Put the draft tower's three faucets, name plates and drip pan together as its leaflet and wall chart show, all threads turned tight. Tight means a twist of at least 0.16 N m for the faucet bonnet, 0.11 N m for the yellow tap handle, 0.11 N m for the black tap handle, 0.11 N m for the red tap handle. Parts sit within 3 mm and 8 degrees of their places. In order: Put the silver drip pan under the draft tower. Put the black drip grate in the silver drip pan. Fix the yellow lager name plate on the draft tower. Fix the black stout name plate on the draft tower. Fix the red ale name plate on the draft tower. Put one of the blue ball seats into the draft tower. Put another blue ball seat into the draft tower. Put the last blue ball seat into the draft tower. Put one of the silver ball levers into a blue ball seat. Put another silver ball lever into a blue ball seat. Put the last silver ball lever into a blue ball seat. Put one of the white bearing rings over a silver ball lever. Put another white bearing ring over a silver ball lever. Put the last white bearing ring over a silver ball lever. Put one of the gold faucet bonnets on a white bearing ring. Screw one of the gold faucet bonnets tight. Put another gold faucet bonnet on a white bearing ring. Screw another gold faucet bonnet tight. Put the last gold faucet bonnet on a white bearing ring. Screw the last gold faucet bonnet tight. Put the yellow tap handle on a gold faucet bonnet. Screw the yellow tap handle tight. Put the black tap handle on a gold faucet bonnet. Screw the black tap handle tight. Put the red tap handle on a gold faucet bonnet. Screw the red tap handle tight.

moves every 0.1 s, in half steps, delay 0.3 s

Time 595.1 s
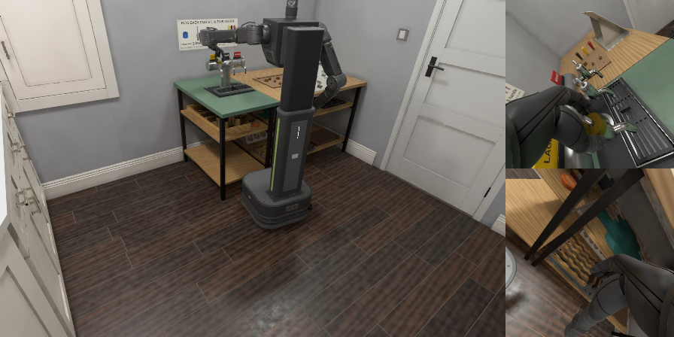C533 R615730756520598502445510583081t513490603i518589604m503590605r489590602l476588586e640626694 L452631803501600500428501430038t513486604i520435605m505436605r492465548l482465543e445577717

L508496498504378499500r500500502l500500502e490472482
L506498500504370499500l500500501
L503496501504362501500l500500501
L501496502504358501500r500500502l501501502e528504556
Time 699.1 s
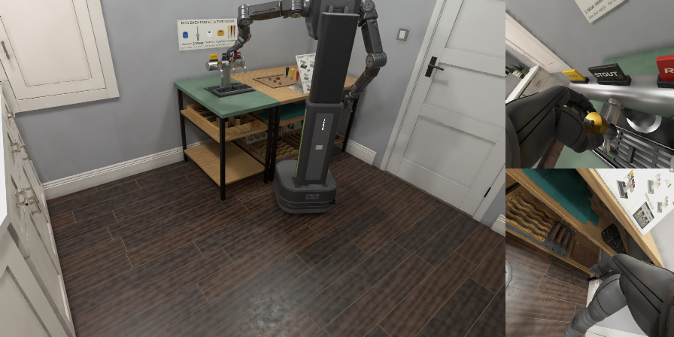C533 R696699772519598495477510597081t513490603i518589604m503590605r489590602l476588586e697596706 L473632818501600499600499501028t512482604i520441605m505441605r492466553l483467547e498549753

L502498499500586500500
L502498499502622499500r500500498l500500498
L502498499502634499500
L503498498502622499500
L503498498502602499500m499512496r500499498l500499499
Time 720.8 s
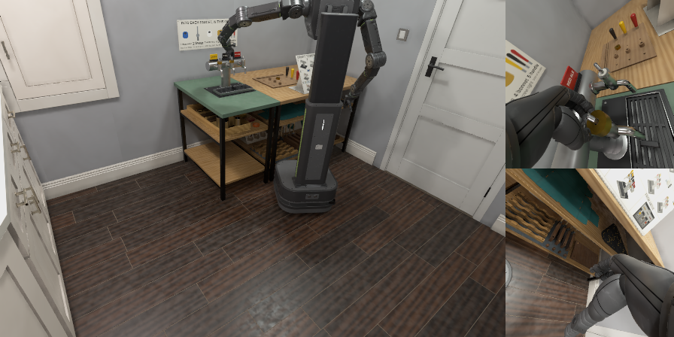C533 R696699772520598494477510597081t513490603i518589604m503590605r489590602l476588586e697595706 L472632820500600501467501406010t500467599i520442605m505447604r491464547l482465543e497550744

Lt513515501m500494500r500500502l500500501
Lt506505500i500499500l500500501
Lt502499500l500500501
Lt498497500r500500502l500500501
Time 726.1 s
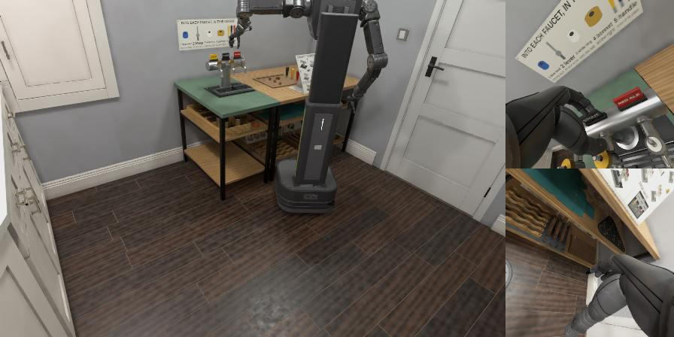C533 R702699764519598493487510599081t513490603i518589604m503590605r489590602l476588586e697596699 L481610835500600499576500435046t513490604i520431605m505431605r491467555l482467551e498538750

B501492432
B500493438
B500494448
B500495461
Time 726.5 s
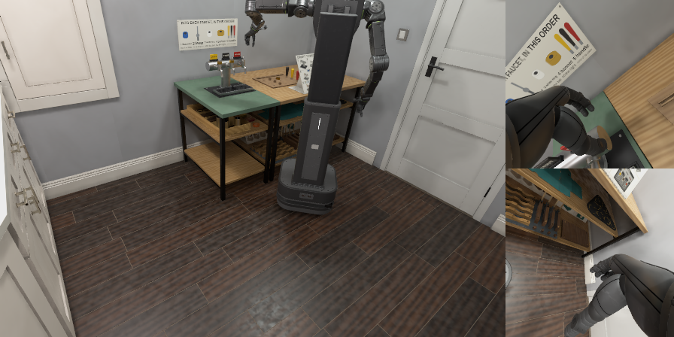C533 R713699748517598489508510599081t513490603i518589604m503590605r489590602l476588586e694596685 L512610863500600499561500421046t513490604i520431605m505431605r491467555l482467551e510538776

B500497476
B501499488
B503503486
B506506471
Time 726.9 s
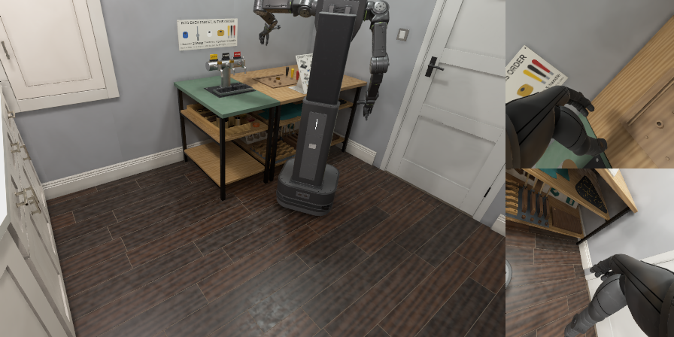C533 R718699734515598486524510597081t513490603i518589604m503590605r489590602l476588586e689596674 L539610881499600499547500412046t513490604i520431605m505431605r491467555l482467551e524538796

B510510455
B512511446
B512511447
B509509457
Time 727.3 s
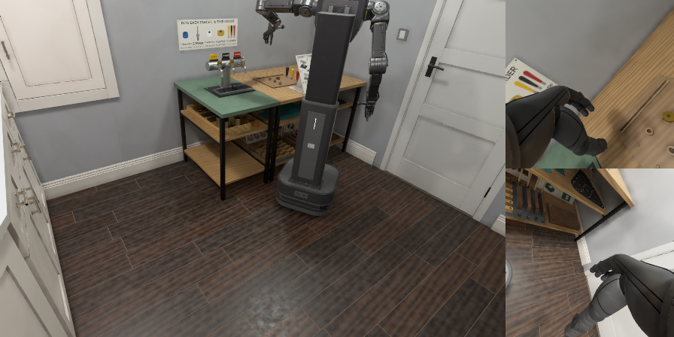C533 R718699730514598486529510595081t513490603i518589604m503590605r489590602l476588586e686596674 L547610886500600500543500410046t513490604i520431605m505431605r491467555l482467551e527538802

B505506475
hold
hold
hold
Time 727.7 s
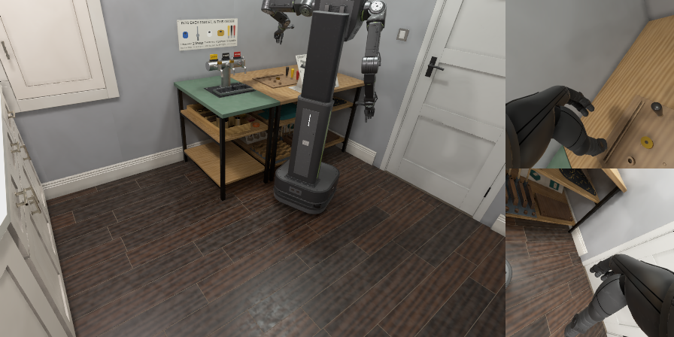C533 R716699725511598483544510589081t513490603i518589604m503590605r489590602l476588586e675596672 L572611906499600499528499404046t513490604i520431605m505431605r491467555l482467551e538538825

hold
hold
hold
R500510498e500510500 L500508498e500510500
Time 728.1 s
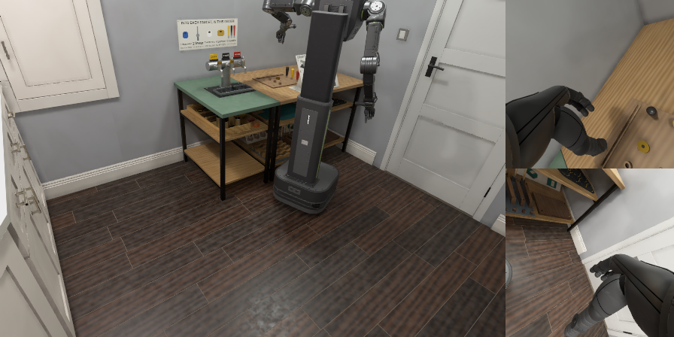C533 R716699723511598484544510589081t513490603i518589604m503590605r489590602l476588586e675596672 L572610905499600500528500404046t513490604i520431605m505431605r491467555l482467551e538538825

R501528496e500526500 L501524496e500526500
R501546496e502544502 L501542496e500544500
R500560498e503554505 L502556498e502554502
R500562500e503558507 L502562498e502556502
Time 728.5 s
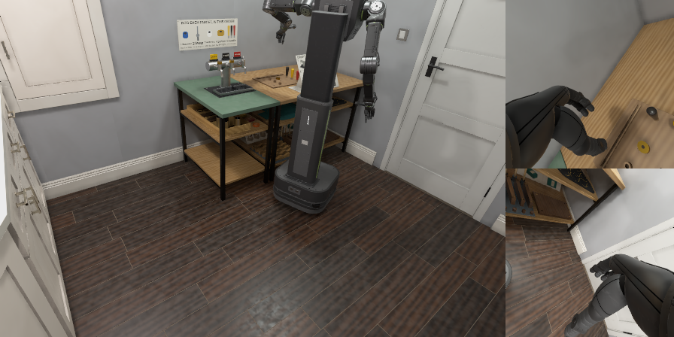C533 R716699724511598483544510589081t513490603i518589604m503590605r489590602l476588586e675596673 L572611906499600499528499404046t513490604i520431605m505431605r491467555l482467551e538538825

R500558500e501556504 L502558498e502554500
R502548500e498550498 L500546498e498550500
R502532498e496540491 L500528498e497540497
Re498522491
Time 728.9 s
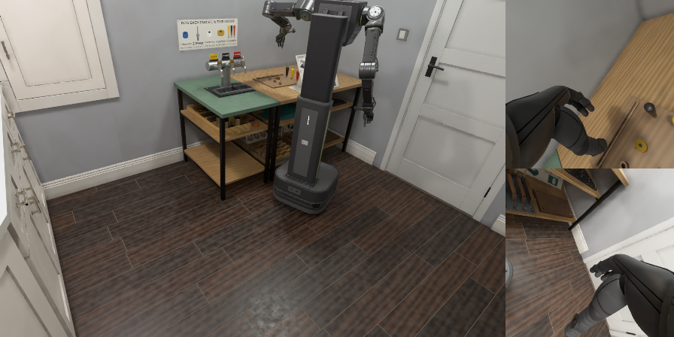C533 R716710724511598484544510589081t513490603i518589604m503590605r489590602l476588586e675606674 L572621906499600499527500404046t513490604i520431605m505431605r491467555l482467551e539549826

hold
L501500496
hold
hold
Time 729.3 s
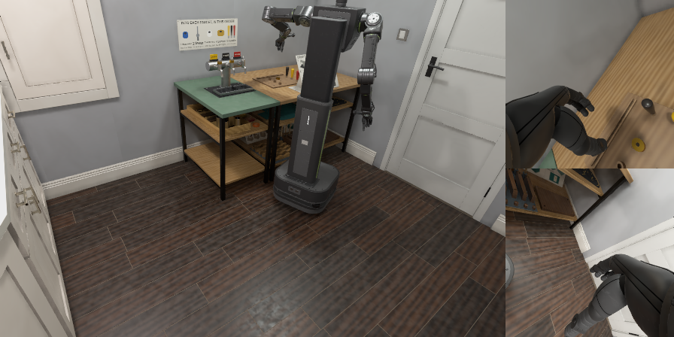C533 R716715724511598483544510589081t513490603i518589604m503590605r489590602l476588586e675611672 L572626906499600499528500404046t513490604i520431605m505431605r491467555l482467551e538554825

hold
L500524498500496500500
L500552498500492500500
L503586497500490500500
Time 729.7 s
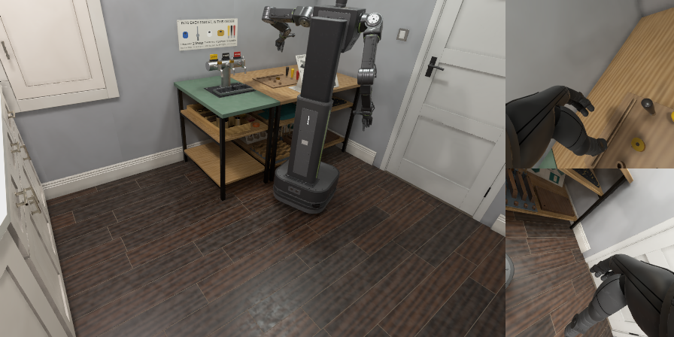C533 R716715724511598483544510589081t513490603i518589604m503590605r489590602l476588586e675611672 L572626905499600499528500404046t513490604i520431605m505431605r491467555l482467551e538554825

L500606498500488500500
L501620496502488500500
L501626496502486500500
L501624494502484500500
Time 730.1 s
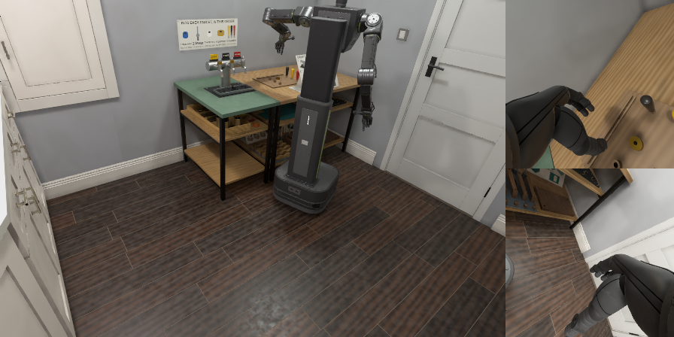C533 R716715724511598484544510589081t513490603i518589604m503590605r489590602l476588586e675611672 L572633905500600499531499405046t513490604i520431605m505431605r491467555l482467551e540557827

L501616494502484500500
L501602496502482500500
L501588496502482500500
L501570496502482500500
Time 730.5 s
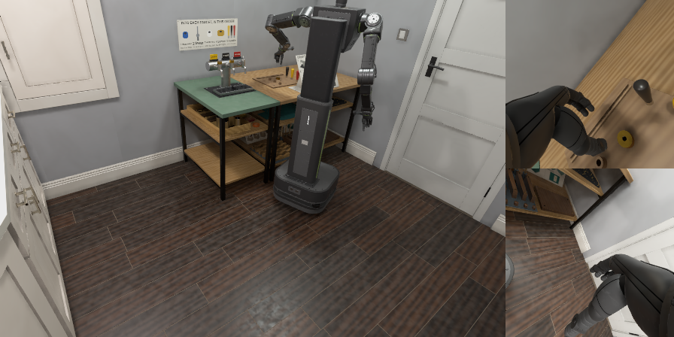C533 R716715724511598484544510589081t513490603i518589604m503590605r489590602l476588586e675611672 L572654905500600499538499408046t513490604i520431605m505431605r491467555l482467551e546569830

L503552497502484500500
L502528498
L500512498
hold
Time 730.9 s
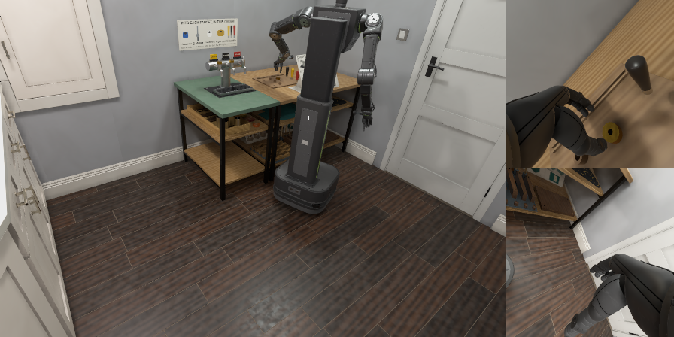C533 R716715724511598483544510589081t513490603i518589604m503590605r489590602l476588586e675611672 L572670905500600500547499412046t513490604i520431605m505431605r491467555l482467551e554580832

hold
hold
L500512498
L500526498
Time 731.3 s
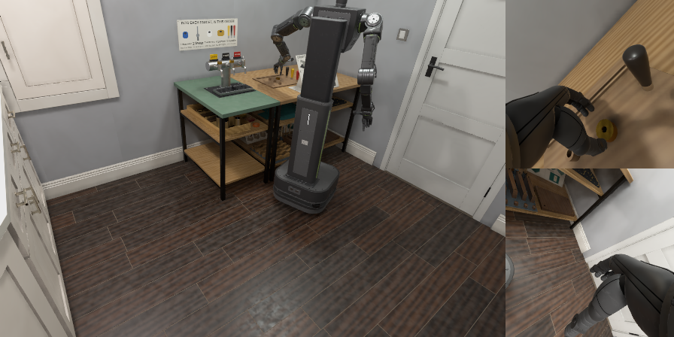C533 R716715724511598484544510589081t513490603i518589604m503590605r489590602l476588586e675611672 L572674905500600500551500414046t513490604i520431605m505431605r491467555l482467551e557583832

L502536498
L502538498
L500532498
L500524498500498502500
L501516496
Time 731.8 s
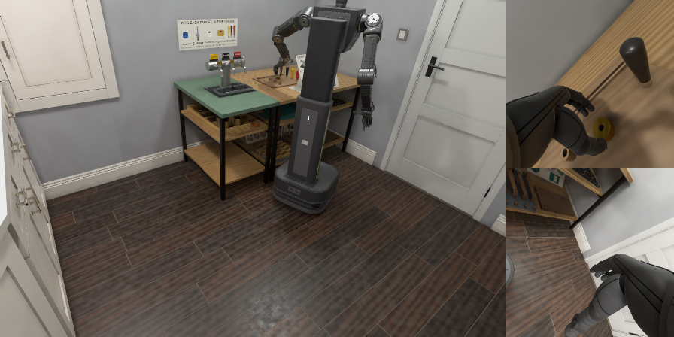C533 R716715724511598484544510589081t513490603i518589604m503590605r489590602l476588586e675611672 L572678905500600500551500414046t513490604i520431605m505431605r491467555l482467551e559586832

L500508498
L500504498500500500500
hold
hold
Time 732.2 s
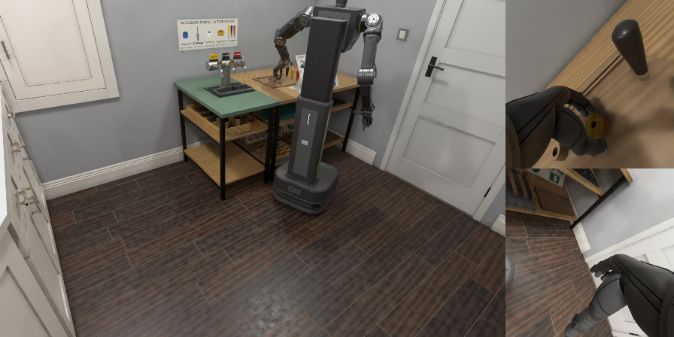C533 R716715724511598483544510589081t513490603i518589604m503590605r490590602l476588586e675611672 L572683905500600500552500414046t513490604i520431605m505431605r491467555l482467551e563590832

hold
Lt500495500i500505500m500505500
hold
Lt500495500i500505500m500505500
Lt500496500i500505500m500505500
